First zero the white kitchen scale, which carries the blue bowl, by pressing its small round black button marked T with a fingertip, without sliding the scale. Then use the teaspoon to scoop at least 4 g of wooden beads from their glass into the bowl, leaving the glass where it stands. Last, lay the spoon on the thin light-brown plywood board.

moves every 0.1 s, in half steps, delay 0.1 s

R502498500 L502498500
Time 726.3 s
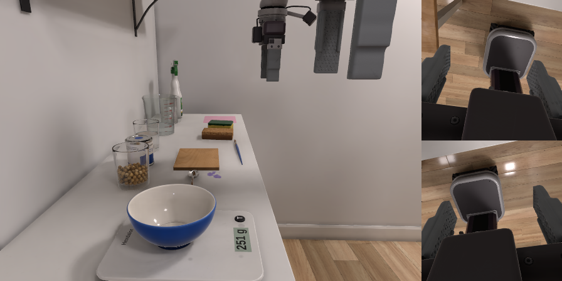C516 R539510435500600500505500600094e587401432 L538500330500600499504501600094e585392333

R502502500 L502502500
R502512500e498516500 L502512500e498516500
R502526500e500530500 L502526500e500530500
R502538500e500542500 L502540500e500542500
R502548500e496548500 L502548500e496548500
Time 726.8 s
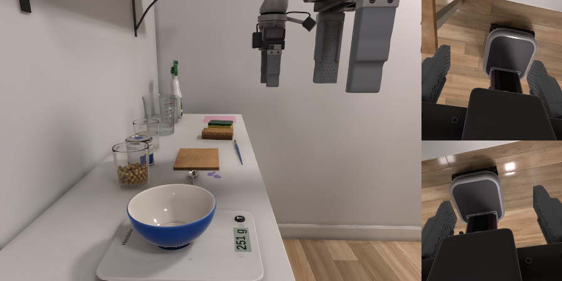C516 R539515435500600500505500600094e587407432 L538505330500600499504501600094e585397333

R502552500e494552500 L502552500e494550500
R502548500e496548500 L502546500e496548500
R502542500e498544500 L502542500e498544500
R502540500e500544500 L504540500e498542500
R502538500e500544500 L504540502e498542500
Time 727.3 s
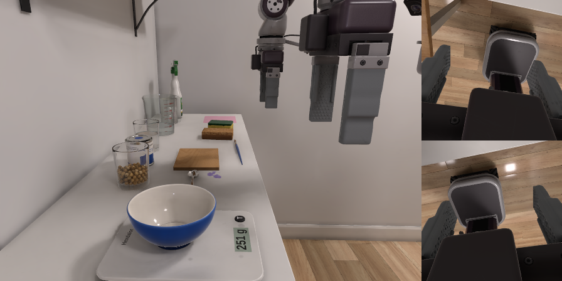C516 R539527435500600500505500600094e586416432 L538517330501600499504501600094e584407333

R502540500e498542500 L502540502e500544500
R502542500e498544500 L502542500e500546500
R502542500e500546500 L502540500e500546500
R502540500e500546500 L502540500e500544500
R502540502e500544500 L502540500e498544500
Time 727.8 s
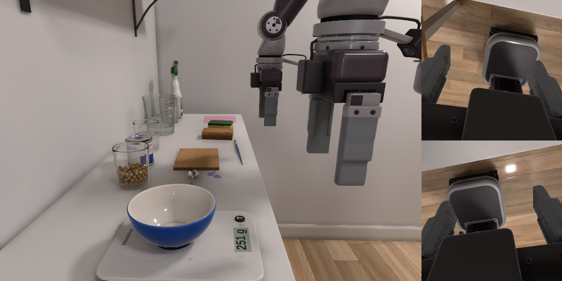C516 R539539435500600500505500600094e586430432 L538529330500600499504501600094e585420333

R502536502e500540500 L502536500e500542500
R502526500e504534500 L502526500e504534500
Le504520500
R502500500 L502500500
hold
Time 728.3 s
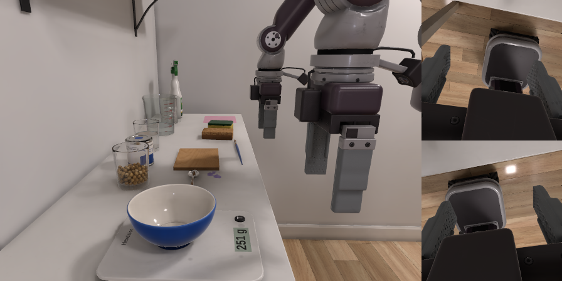C516 R539545435500600500505500600094e587436432 L538535330500600499504501600094e586427333

hold
hold
R487502489502486500462 L481512521500502500460
R472504478506468502500 L459526545500506500460
R451508463510448501500 L439540566500510500460
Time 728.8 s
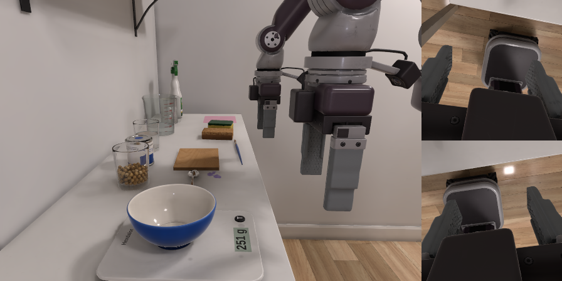C516 R536545433500600502495498600056e585438431 L534537334501600499506501600059e582430335

R436512452512434503500 L425546577502510502460
R428512445512424505500 L420548582502510502460
R424512441513418507500 L426546581502510502479
R422510439511416509500 L443538566502510502500
R419510438509416511500 L459526547
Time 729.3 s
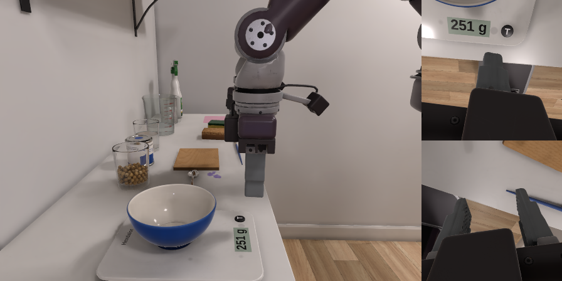C516 R519549421493599510440488579056e579447422 L516548352501600500514500599000e571446344

R419510436509416513500 L478512526500504504500
R419512436507416516500 L493504511
R428510441503424516500
R438508448501436514500
R455504461501454510500
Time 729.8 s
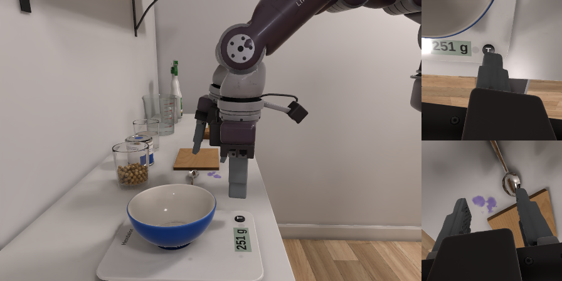C516 R497552404476597504404476515056e572462414 L512551356499600500516500599000e568453348

R472502476501470508500
R487500489498484504500
hold
hold
hold
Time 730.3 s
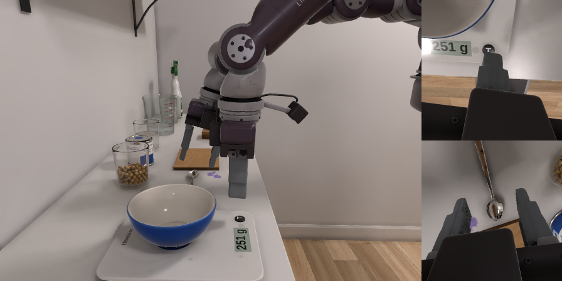C516 R493553401473596500404473501056e570466413 L512551356499600500516500599000e568453348

hold
hold
R504496502 L502496500
hold
R504496502
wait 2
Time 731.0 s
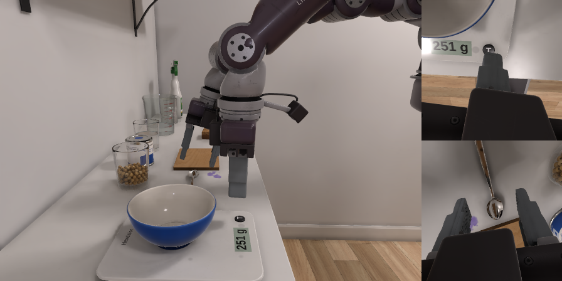C516 R494552401473596500404473501056e571465413 L512551356499600500516500599000e568452348

R497524492500500498466 L506526498
R495548482 L510552493500498500500
R493554482500500496500 L508554493
R491542489 L504534496
R496536496 L504522500
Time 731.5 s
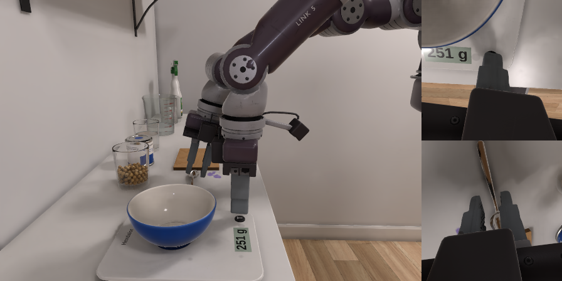C516 R492561398475597500403475501022e568478412 L513560355500600500515500599000e567458347

R496528500 L504516500
R498516500 L504510502
hold
hold
hold
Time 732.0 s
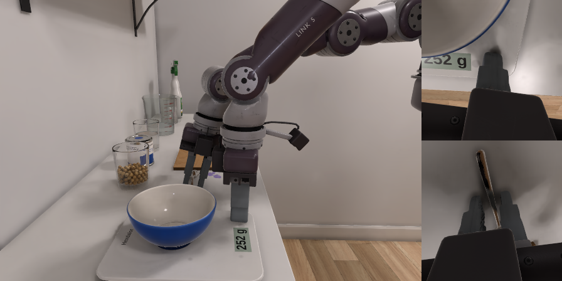C516 R491566398475597500403475501022e568483412 L513561355499600500515500599000e566459347

hold
R500504500500500500478
hold
hold
hold
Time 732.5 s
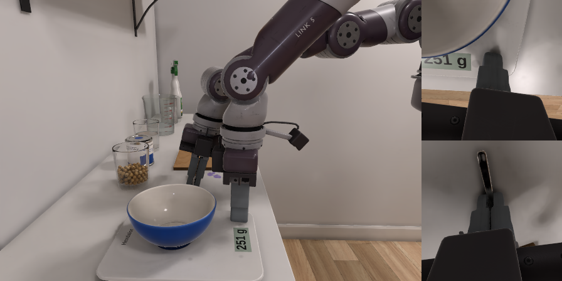C516 R491566398475597500403475501006e568484411 L513561355499600500515500599000e566460347

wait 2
R502486502 L504480502
R504470502 L507450508502496502500
R506456502 L513436537505482512500
R510454503500498500500 L523442571510464525536
R517456509498492500500 L530458588521450543500
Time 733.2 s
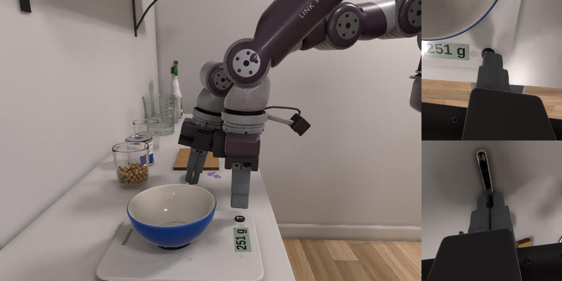C516 R491561398475597500403475501006e568476412 L514553360494600502507499600000e572448351

R523462516498486500500 L530468584532446554500
R521470515498488500500 L522480557529460544500
R515482511500490498500 L510486529522478527500
R511490507500492498500 L503494516517488519500
R511490507500494500500 L503494514515490517500
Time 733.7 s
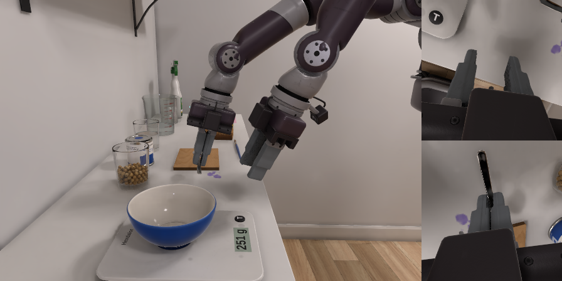C516 R495553401475597497403475493006e570466414 L520547375459590514478476595036e581438355

R513486507500494500500 L509492513517490517500
R515486509500492500500 L511490513517490517500
R513488509500492500500 L509494513517490517500
R511488507498494500500 L507496514515490515500
R513488509498492500500 L507496510515490519500
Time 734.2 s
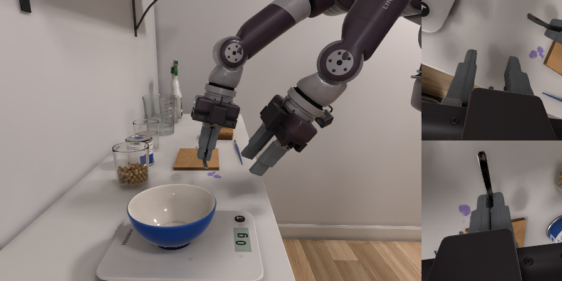C516 R497551403476597495404475486006e572460416 L520545378443579521474458587036e591442354

R517484513500490500500 L505492512522490525500
R521480515500488500500 L505490514526492530500
R521480515500488498500 L505488516528492532500
R519480515498486498500 L505488514526492532500
R526474522498482498500 L503482516529494544500
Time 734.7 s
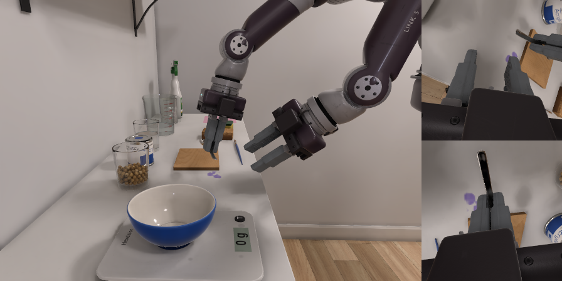C516 R501547406477597491406475477006e574453419 L521543382425558531480435573036e593448354

R536464532498476500500 L503474518535498564500
R543458539498470498500 L510466521528504578500
R547460541498468496500 L518462525512510585500
R545462543498468496500 L526462534492510589500
R543464545498468498500 L535464546478506588500
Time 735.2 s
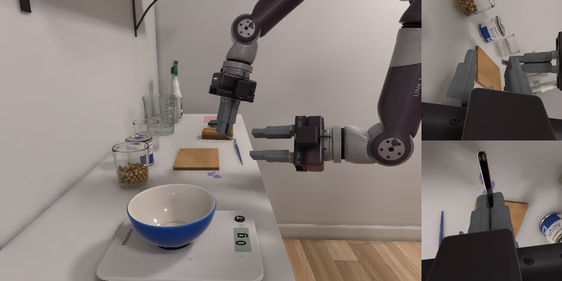C516 R510539414480597485413475458006e579443425 L523536387408505540521421558036e592467358

R543464547498468498500 L547466567462502583500
R546466549498466496500 L554466586449498574500
R543468545498468496500 L557472596440500554500e536516530
R539472541498472496500 L555478598436502531500
R530476534498478498500 L546484579447504512500
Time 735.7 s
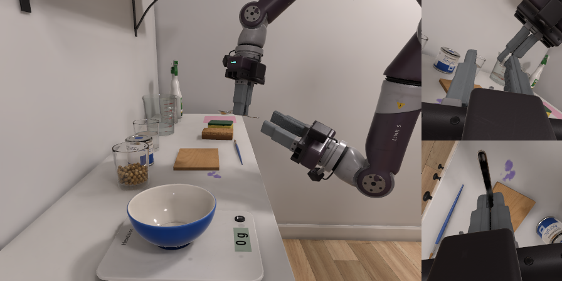C516 R520530426487597478428475436006e586435434 L534528406422464551561474575036e596484366

R522482527500482498500 L534492556462506501500
R513488515 L518496529480506497500
R504494506500496500500 L507498512492504497500
R502498498
hold
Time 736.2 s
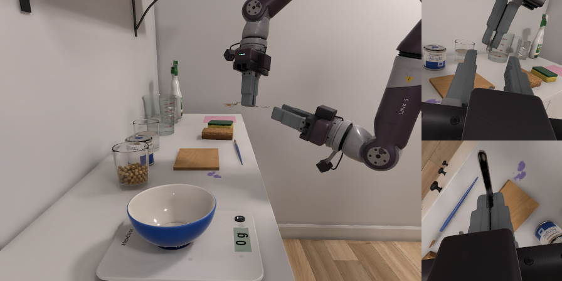C516 R525526432491596475436475427006e588432438 L541526419425477562564500577036e601474369

hold
hold
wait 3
R502498496 L483488509488502507490
L463478523479506514500
L458476529483506511500
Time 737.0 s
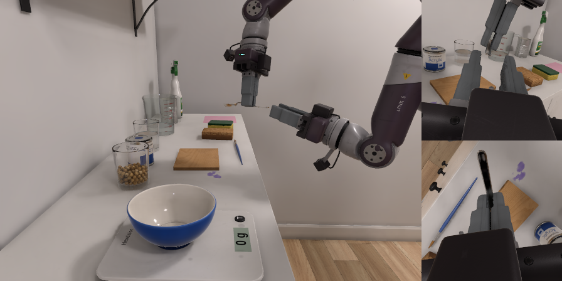C516 R525526431491596475436475427006e588432437 L537524421428478565565508575026e599473368

L464484529
L479490520498500500500
hold
hold
hold
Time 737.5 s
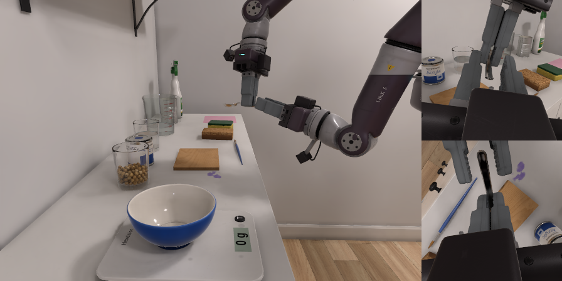C516 R525526432491596475436475427006e588432437 L532522425429480567566512574026e597472369

L502498498500500500474
hold
hold
hold
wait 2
R500498498500500500524
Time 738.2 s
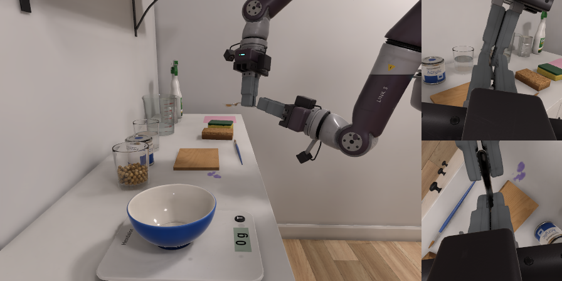C516 R525527432491596475436475427006e588432437 L532522425428480567566512574008e597472369

hold
hold
hold
R504482504
R509454509
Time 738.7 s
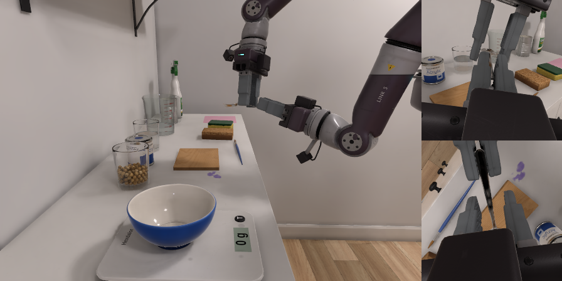C516 R525526432491596475436475427030e589432437 L532522425429480567566512574008e597472369

R511436515500512498500 L496494494498494494500
R513434519502532494500 L483488483493486484500
R514446521501552490540 L466480468486480475500
R513462519501570488540 L444476452480480465500
R513474517499582486540 L430474443477480460500
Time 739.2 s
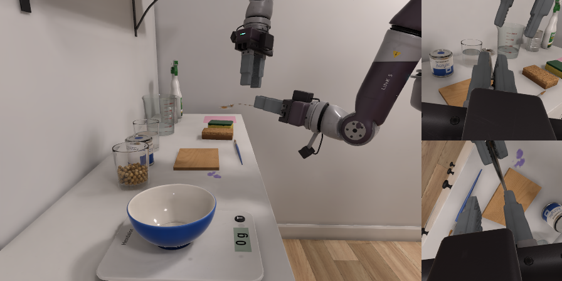C516 R527512437489597478418478447047e596424438 L527520421421494560560510580008e599460366

R515478515497586486532 L422474439479480457500
R515476517495586486500 L418474442481480455500
R515474517493586488500 L414476444481480453500
R515476517491586489500 L412480444483480455500
R513476517489586491500 L408482444485482455500
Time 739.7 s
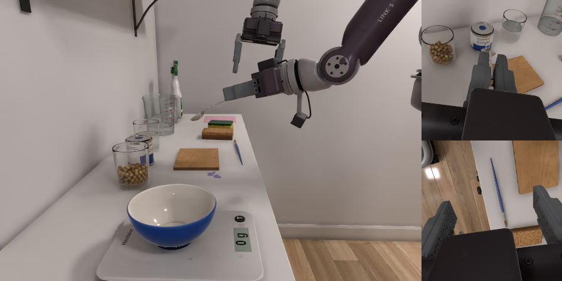C516 R531507441486598483402488513094e600420438 L507515408417532545549505587008e597445360

R513478515487586493500 L408486446485482457500
R513476515488582495500 L410488448487482459500
R513478513490572497500e512494501 L427492457490486467500e440514498
R511482509492554499500e520492501 L450496467494490476500
R508488505494534500500e512496499 L473498480497494488500
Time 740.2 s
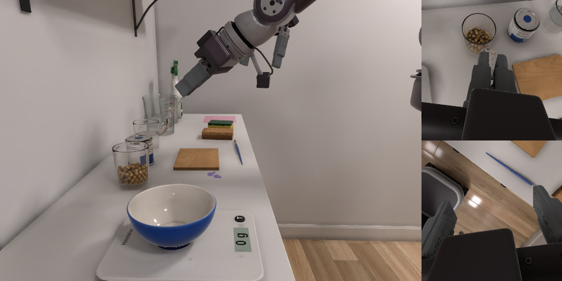C516 R533501445479597486440498580094e608415438 L483512394431567526535500594008e582444357

R506494502498516500500e504498502 L489498491
hold
hold
hold
L476510508
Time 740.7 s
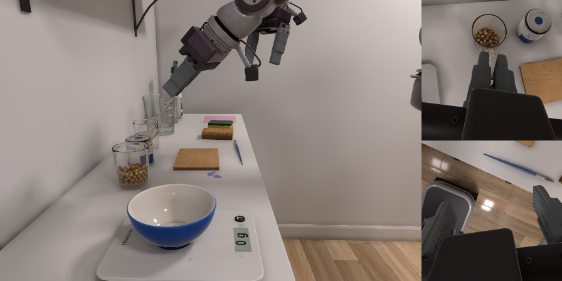C516 R534500446478597487449500586094e609415438 L480512392432570524533500594008e580445357

L453522513
L447544516500500498500
L455558513498500496500
L471560510498500496500
L482552507
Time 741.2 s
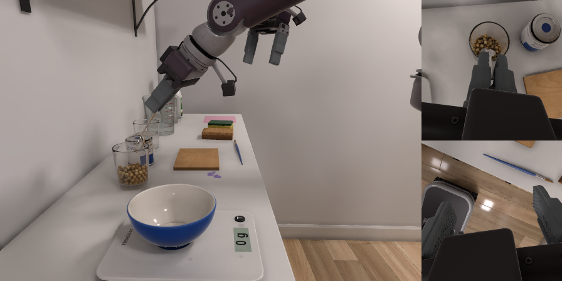C516 R534500446478597487449500586094e609415438 L469523395435573523533500594008e570463361

L490542505
L494538500
L496532500502500504500
L496532500503500508500
L496524500505500516500
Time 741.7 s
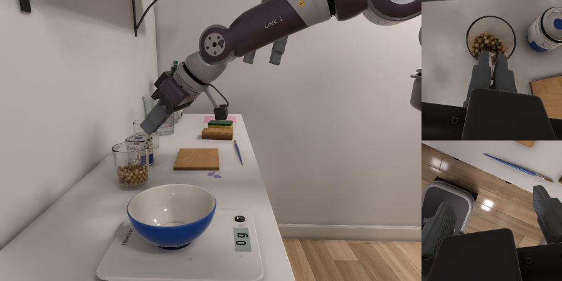C516 R534500446478597487449500586094e609415438 L467533396434571523533500594008e568472361

L500518498508500524500
L504508496510498527500
L510504493510498529500
L514498493510500531500
L516496493510500533500
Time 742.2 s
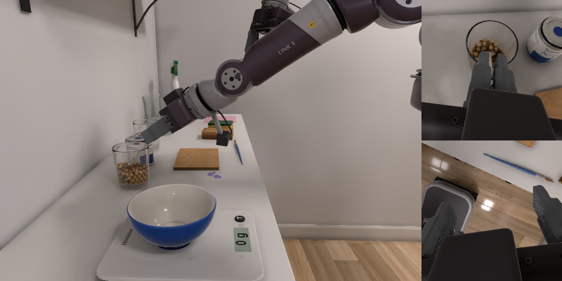C516 R534500446478597487449500586094e609415438 L467537396419551529533500594008e572473360

L518496493512500533500
L519500491512498533500
L519500491513498535500
L518502493511500535500
L516502493509500535500
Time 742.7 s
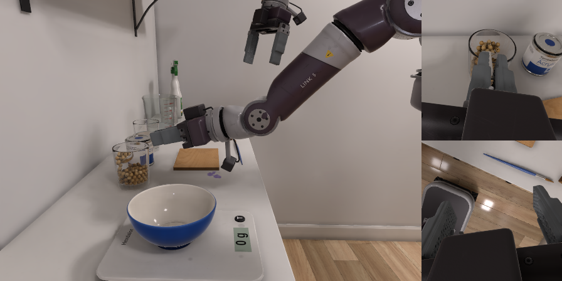C516 R534500446478597487449500586094e609415438 L472537395408521532533500594008e575479359

L518500495506500534500
L520494497492502529500
L522494498481504519500
L514490497491502509500
L508494493510498497500
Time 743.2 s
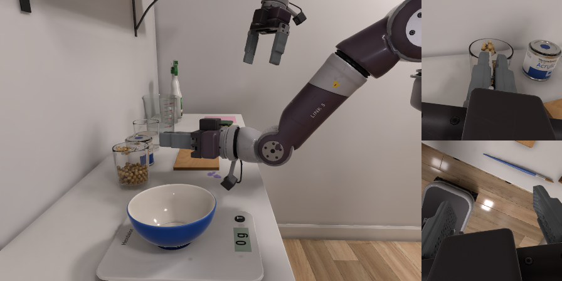C516 R534500446478597487449500586094e609415438 L476536394406504534534512593008e577485359

L501496492529498490500
L499498490537498489500
L499496492528498496500
L504494494510498505500
L508488499495500516500
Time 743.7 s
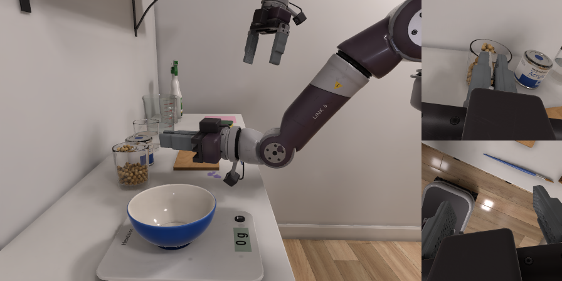C516 R534500446478597487449500586094e609415438 L476536392405502533532490594008e577485358

L510482501490500523500
L510472499494500523500
L512468493503500520500
L513472485507498516500
L518480477505498510500
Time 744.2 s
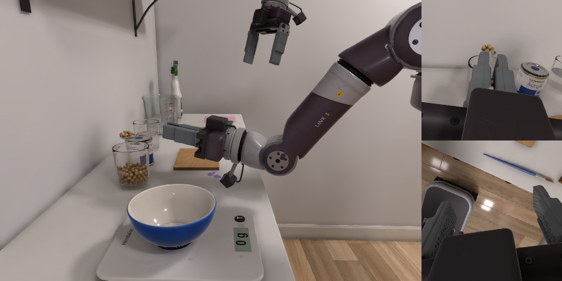C516 R534500446478597487449500586094e609415438 L478530391406485532533497594008e578488358

L528488464502496506500
L537494449500494504500
Re498504500 L546498435500490502500e520482475
L555502424500488502500
L560502416498488502500
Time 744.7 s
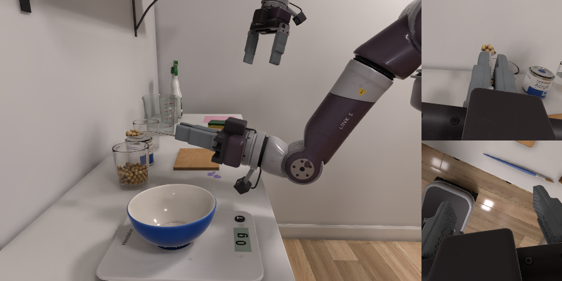C516 R534500446478597487449500586094e609415438 L488529378405483526527498596008e582483352

L562502413498486502500
L560502414498486502500
L560504414498484500500
L562504415498484500500
L560500418498484498500
